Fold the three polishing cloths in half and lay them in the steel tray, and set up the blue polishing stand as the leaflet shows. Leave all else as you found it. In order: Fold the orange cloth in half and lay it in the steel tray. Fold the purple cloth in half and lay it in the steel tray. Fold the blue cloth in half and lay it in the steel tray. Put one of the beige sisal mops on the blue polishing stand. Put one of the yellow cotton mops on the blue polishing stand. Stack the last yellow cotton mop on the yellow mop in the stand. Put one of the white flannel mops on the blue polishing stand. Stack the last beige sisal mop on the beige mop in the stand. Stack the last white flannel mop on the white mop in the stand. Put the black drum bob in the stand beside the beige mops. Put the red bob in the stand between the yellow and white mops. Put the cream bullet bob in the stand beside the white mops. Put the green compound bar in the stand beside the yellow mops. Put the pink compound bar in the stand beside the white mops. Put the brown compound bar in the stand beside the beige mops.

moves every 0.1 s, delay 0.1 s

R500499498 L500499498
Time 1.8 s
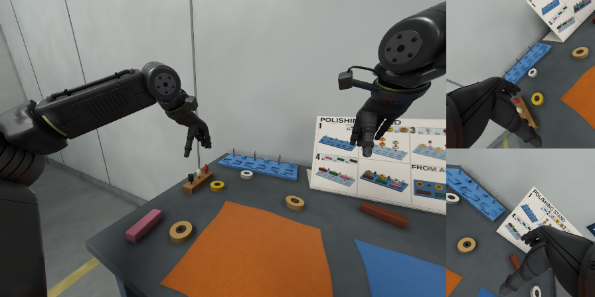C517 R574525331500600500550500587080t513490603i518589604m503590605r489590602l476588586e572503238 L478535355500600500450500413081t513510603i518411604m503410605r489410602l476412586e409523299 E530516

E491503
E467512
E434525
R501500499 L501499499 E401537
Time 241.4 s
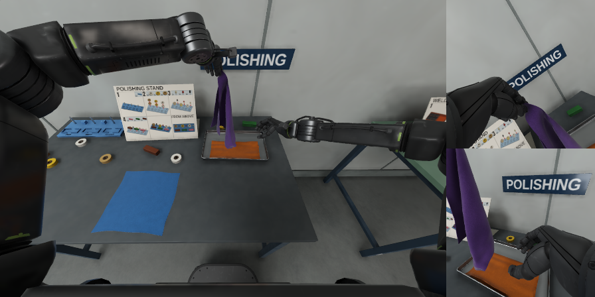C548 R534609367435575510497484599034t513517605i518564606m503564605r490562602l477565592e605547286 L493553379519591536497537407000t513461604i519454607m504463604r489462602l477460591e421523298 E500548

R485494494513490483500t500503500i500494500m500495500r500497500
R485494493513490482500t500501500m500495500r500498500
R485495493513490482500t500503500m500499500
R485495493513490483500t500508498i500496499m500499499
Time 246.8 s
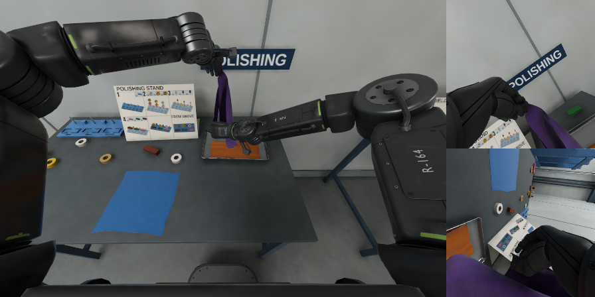C548 R492609369491558581401500489012t513527604i518552605m503551605r490551602l476553592e572540306 L493553379519591536497537407000t513461604i519454607m504463604r489462602l477460591e421523298 E500548

Rt500504500i500496500m500495500r500495500l501495500
Rt500504500i500496500m500495500r500495500l501495500
Rt500505500i500495500m500495500r500495500l500495500
Rt500505500i500495500m500495500r500495500l500495500
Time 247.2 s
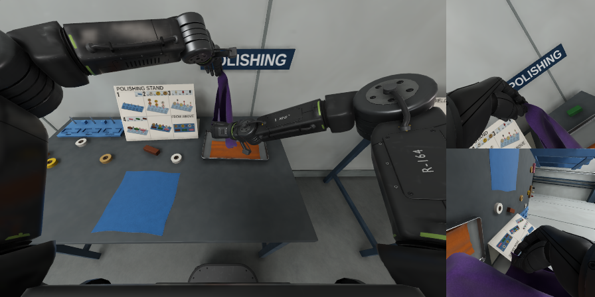C548 R492609369491558581401500489002t513532605i518548605m503545605r490545602l477547592e572540306 L493553379519591536497537407000t513461604i519454607m504463604r489462602l477460591e421523298 E500548

Rt500505500i500495500m500495500r500495500l500495500
Rt500506499i500494499m500495499r500495500l500495500
Rt500507499i500493498m500496499
Ri500496499m500498499
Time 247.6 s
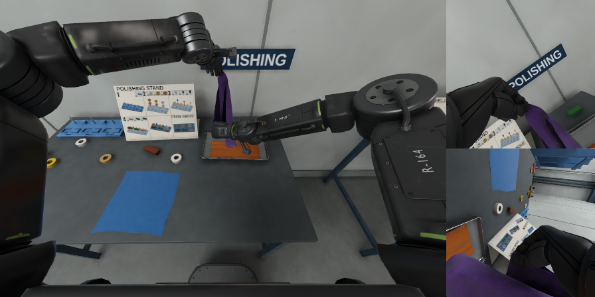C548 R492609369491558581401500489000t513533606i518544606m503540606r490539602l476541592e572540306 L493553379519591536497537407000t513461604i519454607m504463604r489462602l477460591e421523298 E500548

Rt500511496i499494498m501496498
Rt501516494i498491497m501495497
Rt501517494m501494497
hold
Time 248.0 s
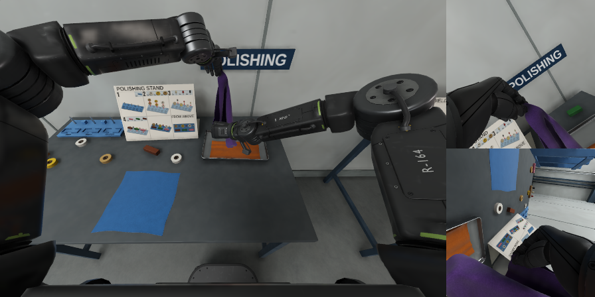C548 R492609369491558581401500489000t512534605i517543606m504540606r490538602l476540592e572540306 L493553379519591536497537407000t513461604i519454607m504463604r489462602l477460591e421523298 E500548

hold
Ri500491497
hold
hold
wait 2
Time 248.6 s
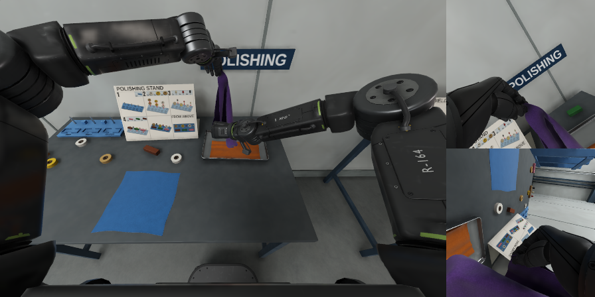C548 R492609369491558581401500489000t513534606i519543606m504540606r490538602l476540592e572540306 L493553379519591536497537407000t513461604i519454607m504463604r489462602l477460591e421523298 E500548

hold
R506496496497501499500 L497500500500499501500
R512491492494501498500 L494500501499497502500
R519486488490502496500 L490501503499495504500
R524482485487503495500 L487501503498493505500
R527480484485504494500 L486502503498493505500
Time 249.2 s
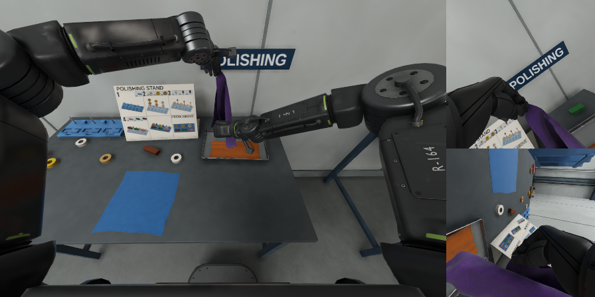C548 R495607366493562578401502490000t513534606i519543606m504541606r490538602l476540592e573535304 L491553380516592536499537407000t513461604i519454607m504463604r489462602l477460591e421523298 E500548

R529479484484504494500 L486504501498493505500
R530478486483502496500 L486507498497493505500
R531477488482501498500e507472482 L487509494496492505500
R532477490482501499500e516484484 L488511491496492504500
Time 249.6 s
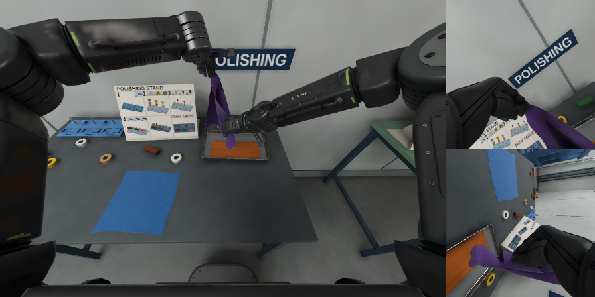C548 R505601361500575566400507493000t512534606i519543606m504540606r490538602l477540592e572519298 L486555381507594534505534406000t513461604i519454607m504463604r489462602l477460591e422523298 E500548

R534478491483501499500 L490512488495492504500
R535478493483501499500 L490515485495492504500
R533477495482500500500e521502490 L490517482494492504500e503492497
R531475498482501500500e521507494 L490521478494493503500e501489495
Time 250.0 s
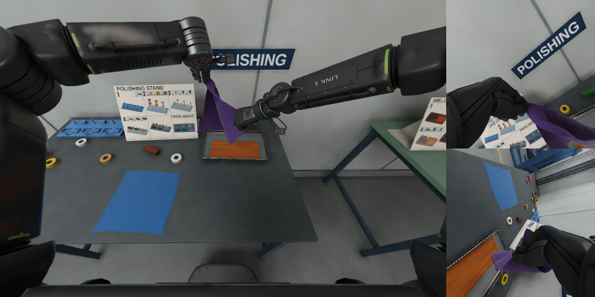C548 R516594358501587549400505492000t512534606i519542606m504540606r490538602l477540592e579514292 L482559378500596530513529405000t513461604i519454607m504463604r489462602l477460591e422522298 E500548

R529474501483501500500e520512497 L491523476495494502500e498492495
R527474504485502500500e515513500 L492526474495495500500e495496496
R524475506486502501500e509514503 L493526474495496500500e497494495
R520477507488502501500e505514505 L494525475495497499500e497495496
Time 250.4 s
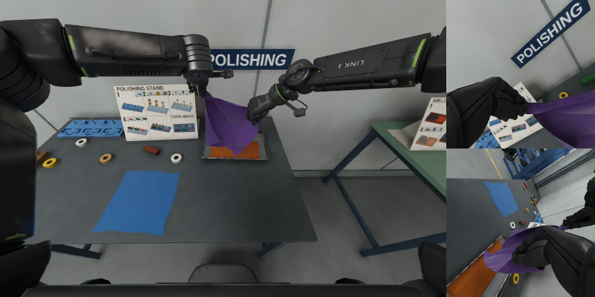C548 R526586358501595531400503492000t512534606i519542606m504540606r490538602l477540592e586516290 L479567370496597524519524405000t513461604i519454607m504463604r489462602l477460591e421519296 E500548

R516481507489502501500e502514507 L495521478496498500500e497498498
R513485505491502500500e500512507 L496517482496498500500e497502500
R511489504493502500500e499510506 L496514486e497503501
L496509491498499500500
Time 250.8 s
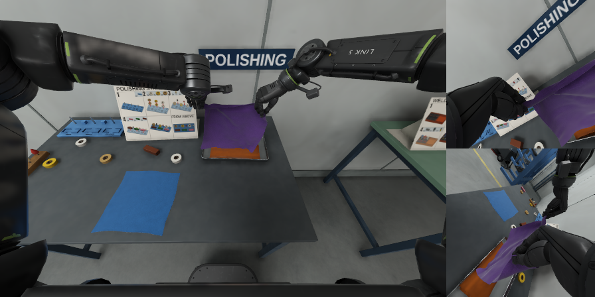C548 R532579360500599517400502493000t512534606i519542606m504541607r489539603l480543593e587520291 L478575362496598519522520404000t513461604i519454607m504463604r489462602l477460591e420518295 E500548

R505497501
R503498500
hold
hold
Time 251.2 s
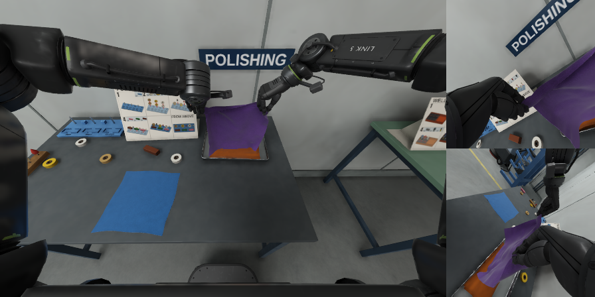C548 R533577360501599514400502493000t512534606i519542606m504541607r489541604l481544593e587521292 L478577360496598517522518404000t515462604i519453607m504464604r489462602l477460591e419518295 E500548

hold
hold
hold
hold
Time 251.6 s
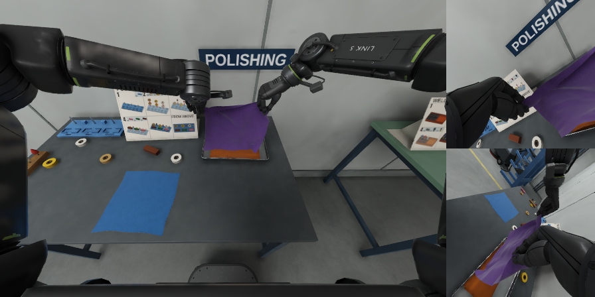C548 R533577360501599514400502493000t512534606i519542606m504541607r489541604l481544593e587521292 L478577360496598517522518404000t515462604i519453607m504465604r489462602l477460591e419518295 E500548

hold
hold
hold
hold
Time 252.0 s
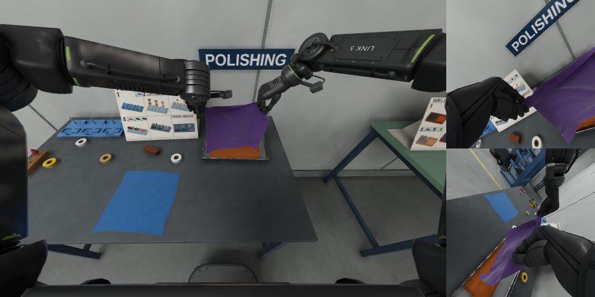C548 R533577360501599514400502493000t512534606i519542606m504541607r489541604l481544593e587521292 L478577360496598517522518404000t515462604i519453607m504465604r489462602l477460591e419518295 E500548

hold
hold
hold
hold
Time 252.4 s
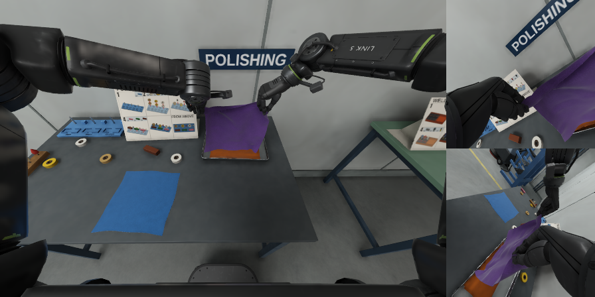C548 R533577360501599514400502493000t512534606i519542606m504541607r489541604l481544593e587521292 L478577360496598517522518404000t515462604i519453607m504465604r489462602l477460591e419518295 E500548

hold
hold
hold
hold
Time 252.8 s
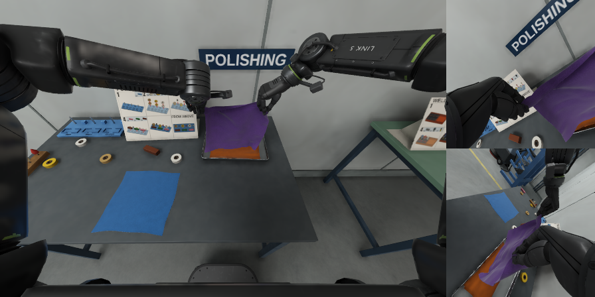C548 R533577360501599514400502493000t512534606i519542606m504541607r489541604l481544593e587521292 L478577360496598517522518404000t515462604i519453607m504465604r489462602l477460591e419518295 E500548

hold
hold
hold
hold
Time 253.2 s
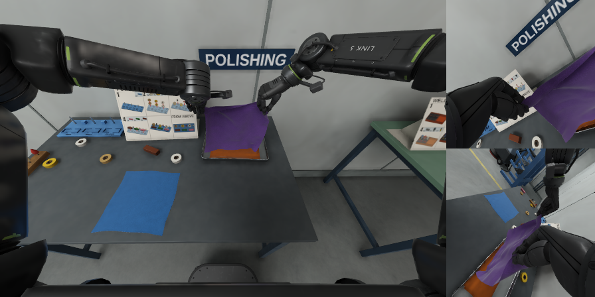C548 R533577360501599514400502493000t512534606i519542606m504541607r489541604l481544593e587521292 L478577360496598517522518404000t515462604i519453607m504465604r489462602l477460591e419518295 E500548

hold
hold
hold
R502505499 L497506500499500500500
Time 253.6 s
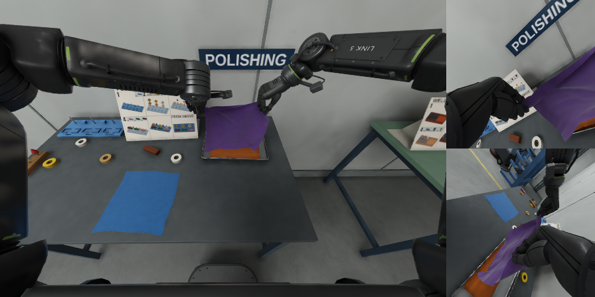C548 R533577360501599514400502493000t512534606i519542606m504541607r489541604l481544593e587521292 L478577360496598517522518404000t515462604i519453607m504465604r489462602l477460591e419518295 E500548

R501511499e504510503 L497514501499502500500
R501519499e506517505 L498523502499503500500
R501525499e508521505 L498530503498504500500
R501528497e510523504 L498534500498505500500
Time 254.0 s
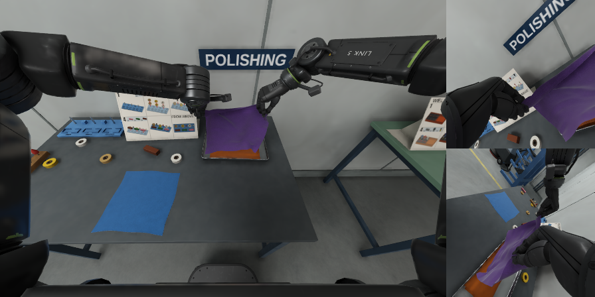C548 R533581360501599514400502493000t512534606i519542606m504541607r489541604l481544593e588524293 L478581361497599516521517404000t515462604i519453607m504465604r489462602l477460591e419520296 E500548

R501529492 L498534497497506500500
R500527484 L497531489496505500500
R500525477 L497528482495504499500
R499521472l496496499 L496524476494503499500
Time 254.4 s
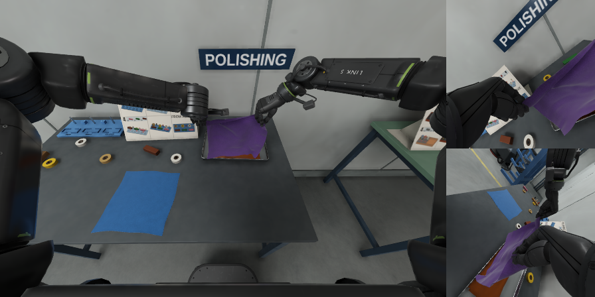C548 R533590358501599513400502493000t512534606i519542606m504541607r489540603l481544593e591530293 L478593360498599513515513402000t515462604i519453607m504465604r489462602l477460591e418526298 E500548

R499519469e519509489 L496521473493503499500e493506499
R499519469502501501500e519509488 L496520473491503500500
R500520469503501501500e520512487 L497520474489503499500
R500521470504501500500e519512487 L497521474488503499500
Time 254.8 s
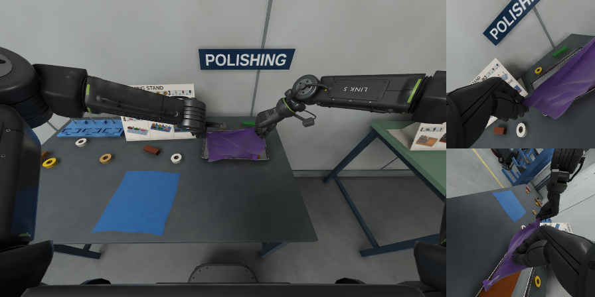C548 R533598348501599514400502493000t512534606i519542606m504541607r489540603l481543593e598532290 L478601351500600505511505401000t515462604i519453607m504465604r489462602l477460591e416528298 E500548

R500522470504501500500e519515487 L497521474487503499500
R499522470e518517488 L497522474488503500500
R499522471503501501500e517517488 L496522475488502500500
R499522471504501501500e516517488 L496523475487502500500
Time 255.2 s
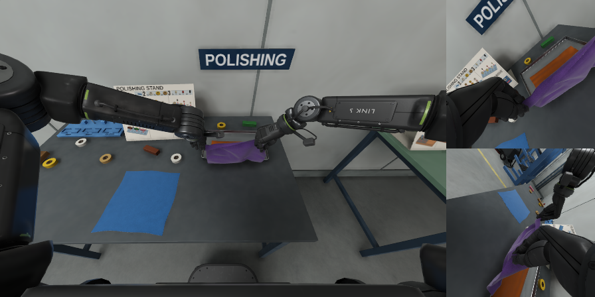C548 R533605339501598518400503494000t512534606i519542606m504541607r489540603l481543593e604536285 L477608342501600491507491401000t515462604i519453607m504465604r489462602l477460591e413530298 E500548

R500523471505501501500e514516488 L497524475486502500500
R500524471506500500500e514517488 L497524476485502500500
R499524471506500500500e512517489 L497524476485502500500
R499524472506501501500e510517490 L497524477485502500500
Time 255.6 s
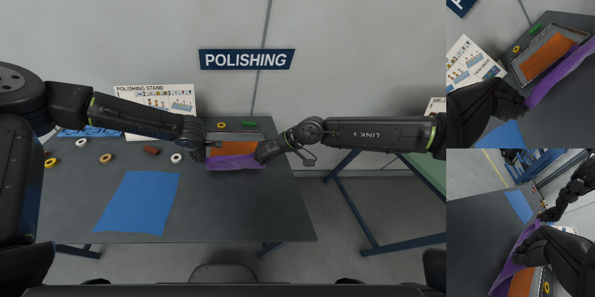C548 R533614329501597523400503494000t512534606i519542606m504541607r489540603l481543593e609541281 L477616333501597476505476403000t516462604i519452607m504465603r489462602l477460591e413534299 E500548

R499524472505501501500e511519489 L496525476486502500500
R499524471505501501500e511523488 L496525477486502499500
R499524471505500501500e510525488 L497525476485502499500
R499524471505500501500e511528486 L497525476485503500500
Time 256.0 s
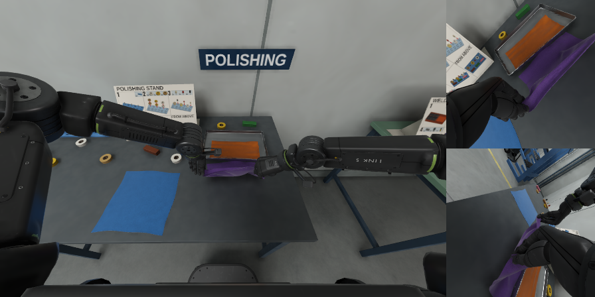C548 R532622321502596529400504494000t512534606i519542606m504541607r489540603l481543593e613547278 L477624325501591459503459409000t516462604i519452607m504465603r489462602l477460591e413539300 E500548

R499524471505501501500e510530484 L497525477486503500500e500513503
R499524471505501501500e510531483 L496525477488502500500e502518504
R499524471505501501500e509529482 L496525476490502500500
R499524471504501501500e507530481 L496525476490502501500
